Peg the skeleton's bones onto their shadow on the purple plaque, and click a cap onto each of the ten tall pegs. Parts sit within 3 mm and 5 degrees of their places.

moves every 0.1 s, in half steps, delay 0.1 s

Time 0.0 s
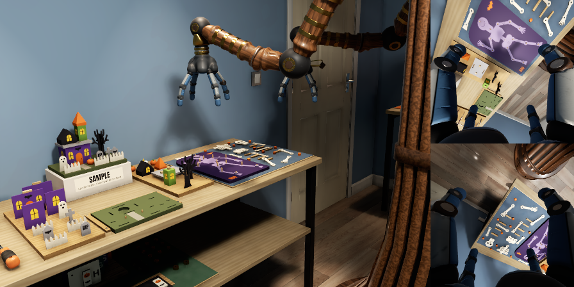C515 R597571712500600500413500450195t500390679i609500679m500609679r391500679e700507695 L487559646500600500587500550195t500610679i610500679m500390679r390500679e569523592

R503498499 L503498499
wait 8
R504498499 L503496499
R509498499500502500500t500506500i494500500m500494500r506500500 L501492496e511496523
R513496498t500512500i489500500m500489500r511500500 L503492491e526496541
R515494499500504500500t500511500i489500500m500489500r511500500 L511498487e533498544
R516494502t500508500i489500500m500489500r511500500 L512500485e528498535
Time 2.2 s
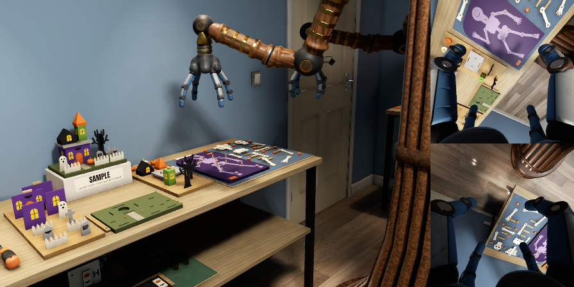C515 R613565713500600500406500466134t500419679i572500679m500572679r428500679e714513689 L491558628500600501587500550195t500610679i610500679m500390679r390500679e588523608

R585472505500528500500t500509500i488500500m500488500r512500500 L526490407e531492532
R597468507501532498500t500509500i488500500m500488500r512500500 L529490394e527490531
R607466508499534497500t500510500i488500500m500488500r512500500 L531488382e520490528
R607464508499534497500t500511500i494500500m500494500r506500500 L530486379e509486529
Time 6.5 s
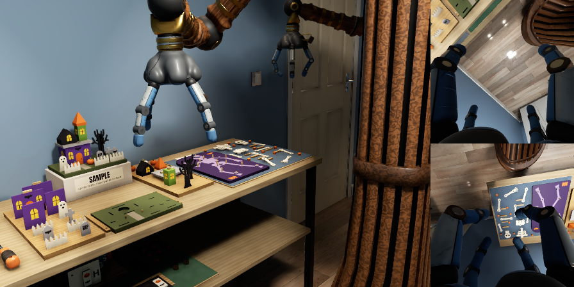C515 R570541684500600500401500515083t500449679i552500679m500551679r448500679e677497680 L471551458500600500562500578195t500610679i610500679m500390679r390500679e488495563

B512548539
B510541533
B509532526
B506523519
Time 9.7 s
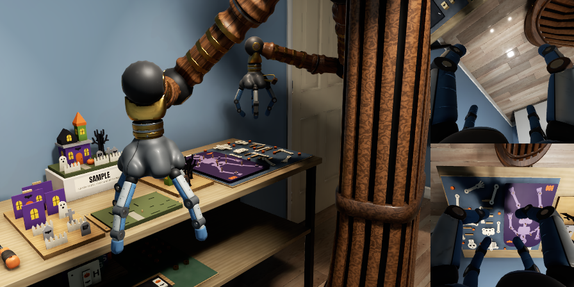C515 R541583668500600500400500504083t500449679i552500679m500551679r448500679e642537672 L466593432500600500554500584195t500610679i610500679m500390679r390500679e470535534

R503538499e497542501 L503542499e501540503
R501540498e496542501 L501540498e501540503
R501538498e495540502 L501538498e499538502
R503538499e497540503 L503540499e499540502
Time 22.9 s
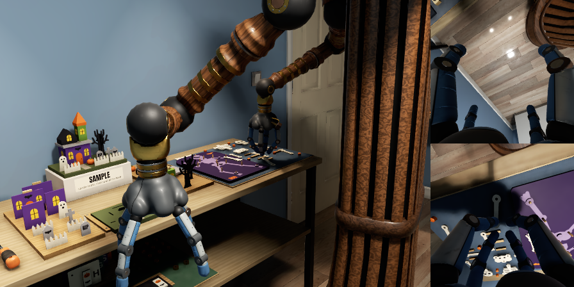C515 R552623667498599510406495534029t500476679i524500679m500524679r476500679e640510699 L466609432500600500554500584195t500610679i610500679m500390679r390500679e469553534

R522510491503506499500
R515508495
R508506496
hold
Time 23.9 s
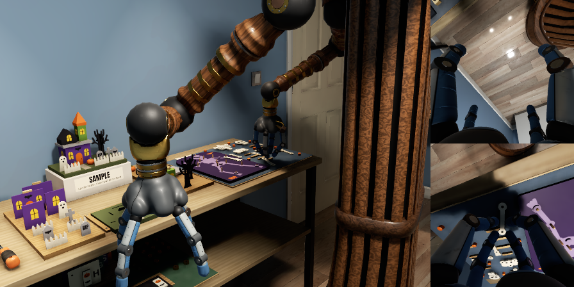C515 R555627666499599511407495536029t500476679i524500679m500524679r476500679e642513697 L466609432500600500554500584195t500610679i610500679m500390679r390500679e469553534

R502528501e490514499
R502524501
R500518500
R500510500
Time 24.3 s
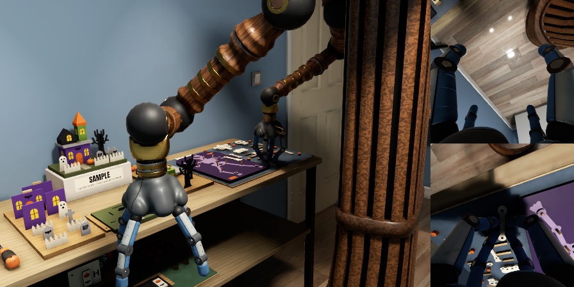C515 R555632667499599511407495537029t500476679i524500679m500524679r476500679e641516697 L466609432500600500554500584195t500610679i610500679m500390679r390500679e469553534

hold
hold
Rt500503500i497500500m500497500r503500500
Rt500509500i492500500m500491500r508500500
Rt500507500i493500500m500493500r507500500
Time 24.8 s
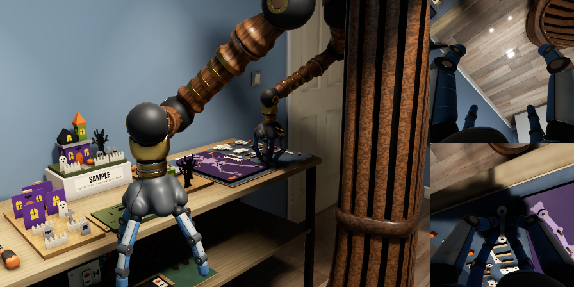C515 R555633667499599511407495537026t500478679i523500679m500523679r477500679e641516697 L466609432500600500554500584195t500610679i610500679m500390679r390500679e469553534

Rt500504498i494500497m500493497r506500497
Rt500505497i492500496m500491495r508500496
Rm500493496
Rt500505498i493500497m499493497r507500497
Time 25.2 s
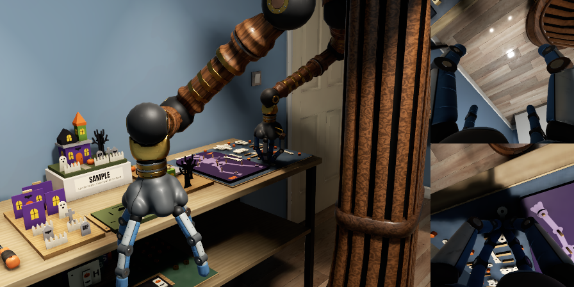C515 R555633667499599511407495537010t500485677i515501677m501515677r484499677e641516697 L466609432500600500554500584195t500610679i610500679m500390679r390500679e469553534

Ri493499497m498493496r508501496
Rt500505498i492499496m498492496r509501496
Rt500506497m498491495r509502495
Ri492498495
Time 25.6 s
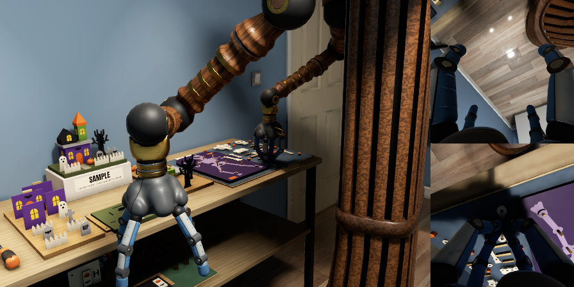C515 R555633667499599511407495537009t500486678i514502677m502514677r486498677e641516697 L466609432500600500554500584195t500610679i610500679m500390679r390500679e469553534

R503498499t500505497
R503486499
R501472498
R492460497500496500500
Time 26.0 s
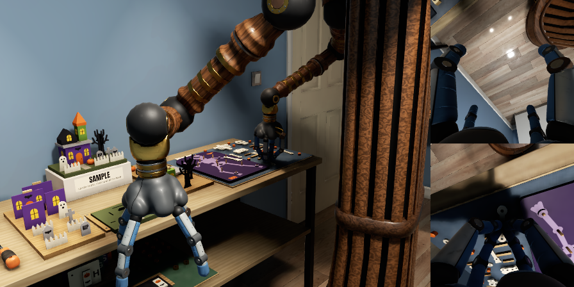C515 R555630666499599511407495537008t500486677i514502677m502514677r486497677e642514697 L466609432500600500554500584195t500610679i610500679m500390679r390500679e469553534

R478454496498490499500
R448460490496476499500
R422470485495464496500
R406484484494456494500e381478526
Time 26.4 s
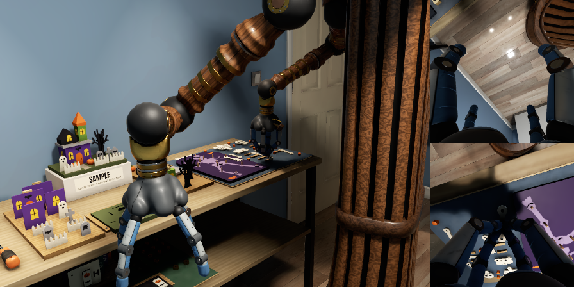C515 R547622665498600509403496525008t500486677i514502677m502514677r486497677e630508702 L466609432500600500554500584195t500610679i610500679m500390679r390500679e469553534

R400496482493454495500e374478519
R409502483495456496500e387488509
R421502485495462496500e400494501
R437504486497470497500
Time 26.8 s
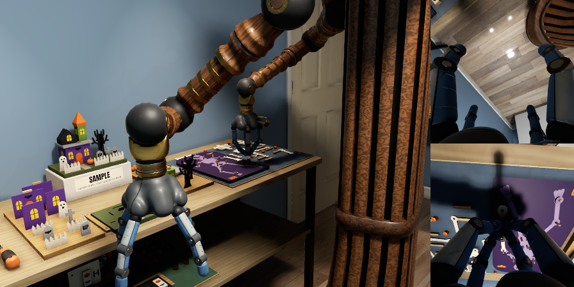C515 R526622662501600504400501492008t500486677i514502677m502514677r486497677e606505704 L465609432500600500554500584195t500610679i610500679m500390679r390500679e469553534

R452508492498476499500
R467508492498484499500
R478508496498490499500
R489508496500494500500
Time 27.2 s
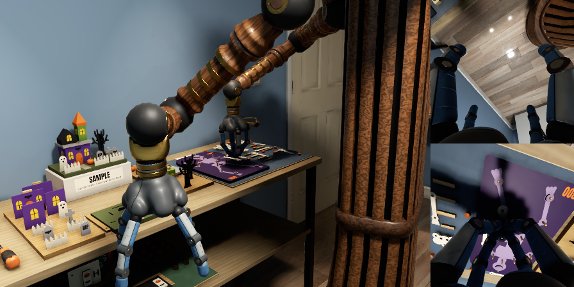C515 R516624660502600502403503476008t500486677i514502677m502514677r486497677e596506703 L466609432500600500554500584195t500610679i610500679m500390679r390500679e469553533

R494506498502496501500
hold
hold
hold
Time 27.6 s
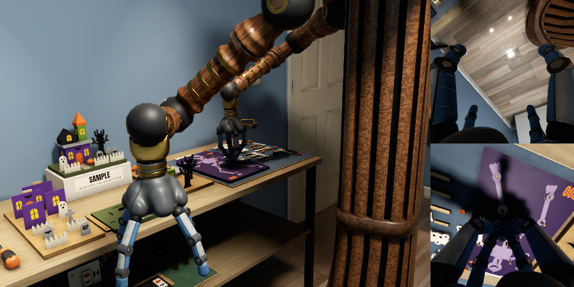C515 R515625660502600503404503473008t500486677i514502677m502514677r486497677e594506703 L466609432500600500554500584195t500610679i610500679m500390679r390500679e469553533

hold
hold
R502504501497498501500
R502510501497494501500
R503514499
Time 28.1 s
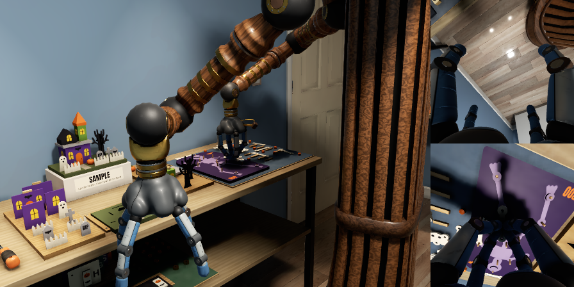C515 R515627660502600502404502471008t500486677i514502677m502514677r486497677e595507703 L466609432500600500554500584195t500610679i610500679m500390679r390500679e469553533

R503516499
R503516499
R501514498
R501510498
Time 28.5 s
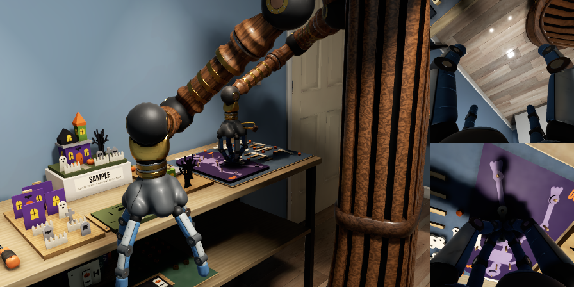C515 R515630660502600502404502471008t500486677i514502677m502514677r486497677e595509702 L466609432500600500554500584195t500610679i610500679m500390679r390500679e469553533

R503506499
hold
R502500501
hold
hold
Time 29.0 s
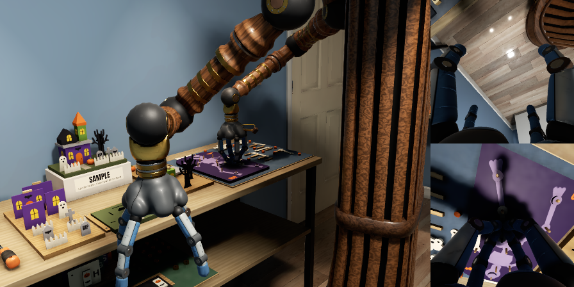C515 R515631660502600502404502471008t500486677i514502677m502514677r486497677e595510702 L466609432500600500554500584195t500610679i610500679m500390679r390500679e469553533

hold
Rt500502498i496498497m498495497r504503497
Rt500496500i502498500m498502500r498503500
Rt500492502i507498502m498507502r493503502
Rt500492502i508498502m498508502r492503502
Ri506499502m499507502
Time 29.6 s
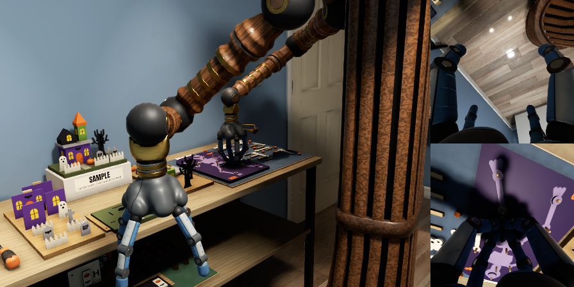C515 R515631660502600502404502471020t500480678i520500678m500519678r480500678e595510702 L466609432500600500554500584195t500610679i610500679m500390679r390500679e469553533

R501496498t500497501i504500501
R501482498t500493500i507500500m500508500r493500500
R501468504t500488500i512500500m500512500r488500500
R496458535499506502500t500484500i516500500m500516500r484500500e511464510
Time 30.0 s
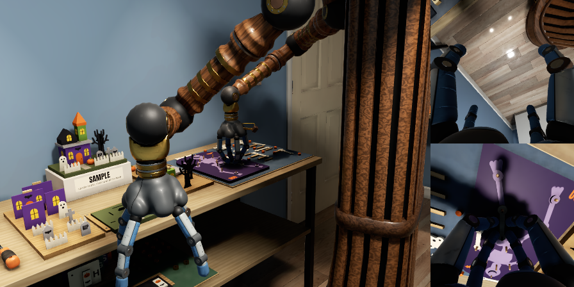C515 R515627661502600502404502471037t500471679i527500678m500528679r473500678e595508703 L466609432500600500554500584195t500610679i610500679m500390679r390500679e469553534

R492460569499510502500t500483500i518500500m500518500r482500500e518462510
R487472602500514500500t500483500i519500500m500518500r481500500
R486486618498516499500t500485500i517500500m500516500r483500500
R485494626499518502500
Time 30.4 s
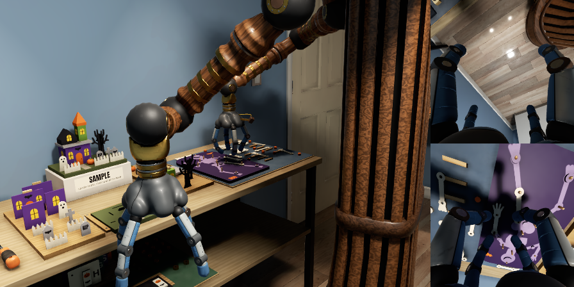C515 R512621681501600501402502480079t500450679i549500679m500549679r451500679e600502705 L466609432500600500554500584195t500610679i610500679m500390679r390500679e469553533

R485498626499518502500e508500501
R486500624499518502500e492502499
R484500624501518503500
R485502614501516503500
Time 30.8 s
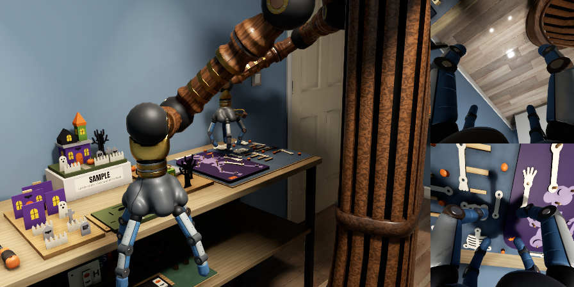C515 R509622709500600499400500494089t500445679i555500679m500554679r445500679e601502705 L466609432500600500554500584195t500610679i610500679m500390679r390500679e469553533

R487504602502514501500
R490506583502512501500e470514494
R493506563502508501500
R495504545504506501500
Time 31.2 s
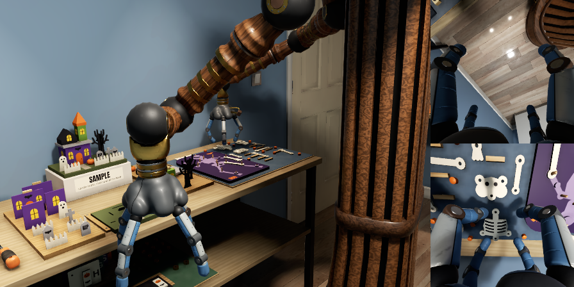C515 R507623729500600499400500503089t500445679i555500679m500554679r445500679e597506703 L466609432500600500554500584195t500610679i610500679m500390679r390500679e469553533

R496504528504504501500
R498504516502502501500
R500504506
R500502500502502501500
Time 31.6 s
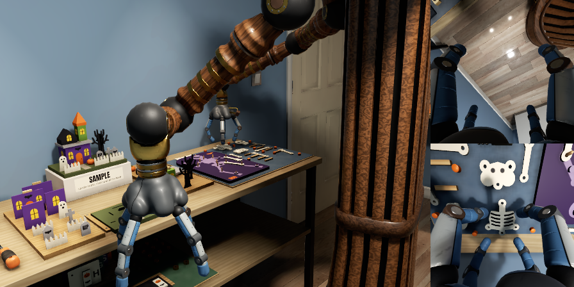C515 R506625733500600499400500505089t500445679i555500679m500554679r445500679e595507703 L466609432500600500554500584195t500610679i610500679m500390679r390500679e469553533

hold
hold
hold
hold
R501512498
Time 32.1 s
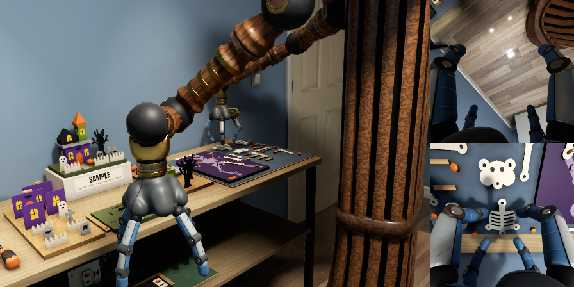C515 R506625733500600500400500506089t500445679i555500679m500554679r445500679e595507703 L466609432500600500554500584195t500610679i610500679m500390679r390500679e469553533

R498524499
R498528499
R499524497
R501518496
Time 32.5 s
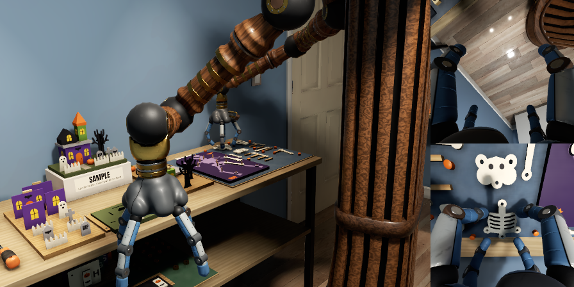C515 R505631734500600500400500506089t500445679i555500679m500554679r445500679e593512701 L466609432500600500554500584195t500610679i610500679m500390679r390500679e469553533

R501508496
R503502499
hold
hold
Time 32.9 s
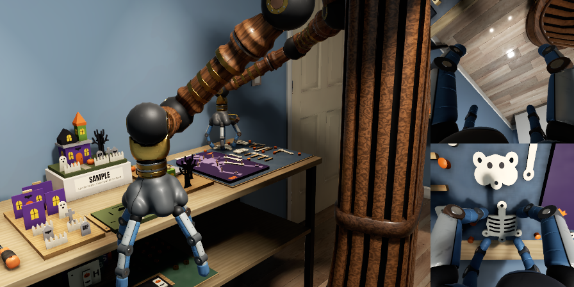C515 R505632734500600500400500506089t500445679i555500679m500554679r445500679e593513701 L466609432500600500554500584195t500610679i610500679m500390679r390500679e469553533

Rt500503500i498500500m500497500r502500500
Rt500509500i492500500m500491500r508500500
Rt500512500i488500500m500488500r511500500
Rt500512500i488500500m500488500r511500500
Rt500499500i501500500m501494500r510499500
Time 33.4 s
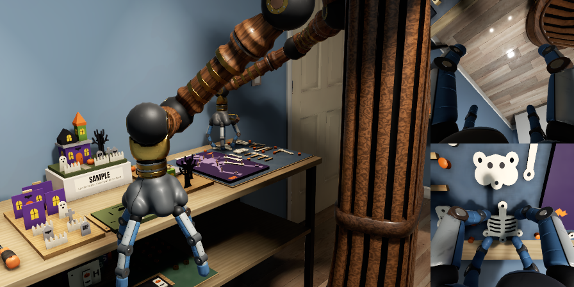C515 R506632734500600500400500506069t500455680i547500679m499544679r454501679e593513701 L466609432500600500554500584195t500610679i610500679m500390679r390500679e469553533

Rm501500499r505499500
Rt500503499i497500499m501497499r501499500
Rt500509498i491500498m501493498r504499498
R501500496t500511498i488500498m500491498r506499498
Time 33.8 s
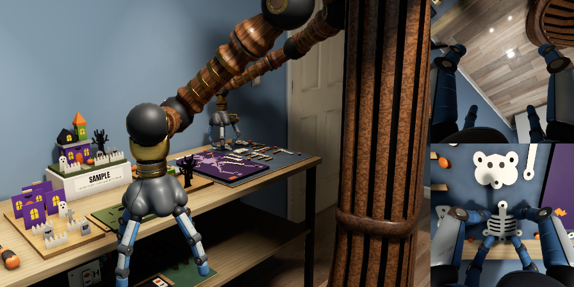C515 R505632734500600500400500506066t500456679i546500679m500542679r458501679e593513701 L466609432500600500554500584195t500610679i610500679m500390679r390500679e469553533

Rt500508498i489500497m500490497r507499497
Rt500507498i489500497m501489496r508499497
R503502497500500500500i488500497m502489496r509499497
Rt500508497i487500496m503488496r510498497
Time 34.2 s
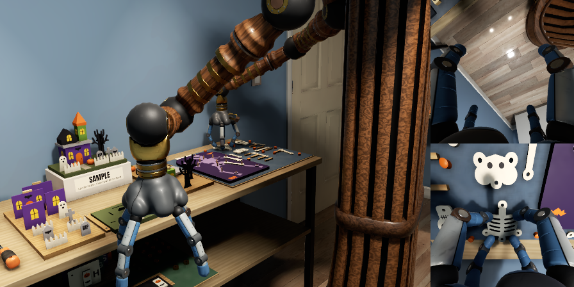C515 R505631734500600500400500506061t500459679i545500679m496539678r460503678e593513701 L466609432500600500554500584195t500610679i610500679m500390679r390500679e469553533

hold
R503490499e491492501
R501476496
R498460489
R494456470
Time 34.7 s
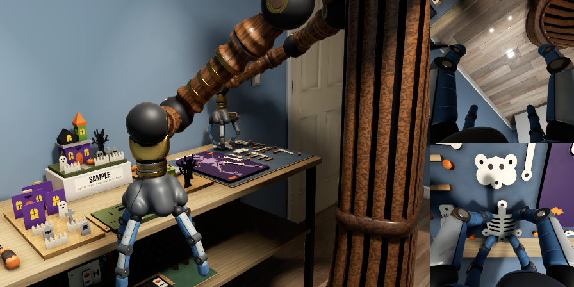C515 R505626732500600500400500506061t500458679i545499679m496539678r461503678e594509702 L466609432500600500554500584195t500610679i610500679m500390679r390500679e469553533

R483462441e496476505
R474472412e484480503
R468484393498500499500e473488499
R464492386e468498495
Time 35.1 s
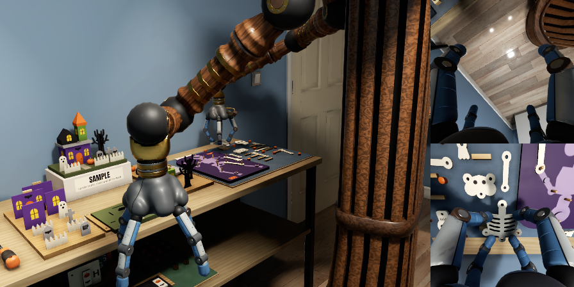C515 R500621716500600500400500506061t500458679i545499679m496539678r461503678e593504703 L466609432500600500554500584195t500610679i610500679m500390679r390500679e469553533

R465498384498498499500e458506492
R469502385e459510490
R471502396e455510488
R476504411498500499500
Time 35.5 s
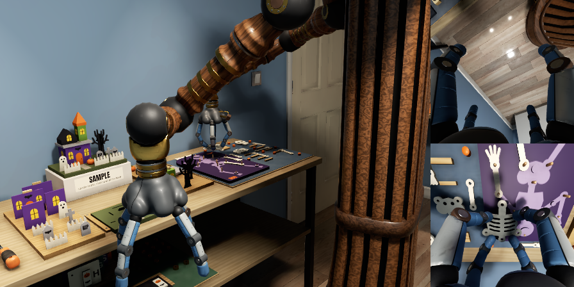C515 R492622692500600500400500505061t500458679i545499679m496539678r461503678e585504702 L466609432500600500554500584195t500610679i610500679m500390679r390500679e469553533

R480504429
R485506446
R490506462
R493506472
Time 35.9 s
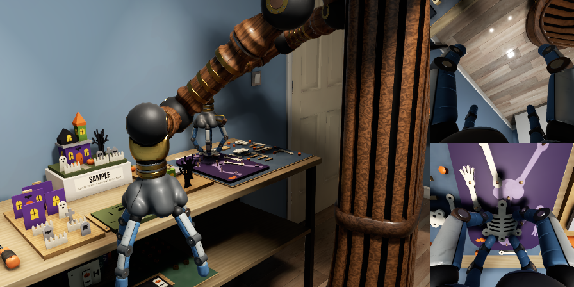C515 R488623679500600499400500505061t500458679i545499679m496539678r461503678e580507700 L466609432500600500554500584195t500610679i610500679m500390679r390500679e469553533

R498506482e483504494
R499504491
Rt500505499i493500498m501494498r505499498
Rt500503500i496500499r503500499
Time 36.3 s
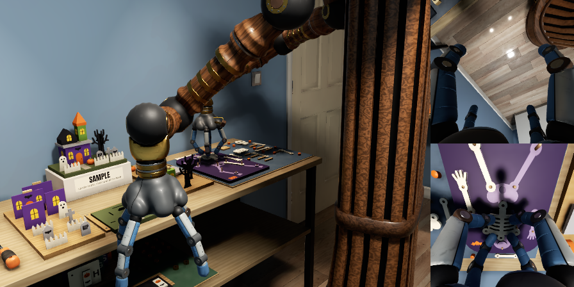C515 R487624677500600499400500505042t500467676i532500675m500529675r469500675e578507699 L466609432500600500554500584195t500610679i610500679m500390679r390500679e469553533

R503498499t500494503i507500504m500510504r492500504
hold
hold
R504486506t500495501i505500501m500507501r494500501
